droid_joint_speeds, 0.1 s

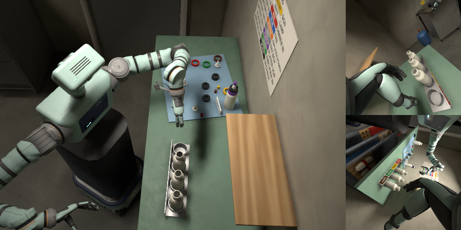R joints -30 78 53 122 146 -60 -94, 405 -377 247, 84 9 -53, -11 99 0, 81, tips 13 -10 103, 18 89 104, 3 90 105. L joints 81 70 -33 117 122 -99 54, 466 150 291, 2 -1 -100, -72 70 -2, 52, tips 13 -6 105, 20 -71 105, 5 -72 105. Torso joints 202. Base. Camera 792 -420 1306, -29 47 -83, 85 53 0

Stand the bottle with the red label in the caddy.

[0.00, 0.00, 0.00, 0.00, 0.00, 0.00, 0.00, 0.00, 0.000, 0.000, 0.000, 0.000, 0.000, 0.000, 0.000, 0.000, 0.000, -0.94, 0.75, 0.73, 0.34, 0.41, 0.41, -0.89, 0.36, 0.000, 0.000, 0.000, 0.000, 0.000, 0.000, 0.000, 0.000, 0.000, 0.000, 0.000, 0.000, 0.00]
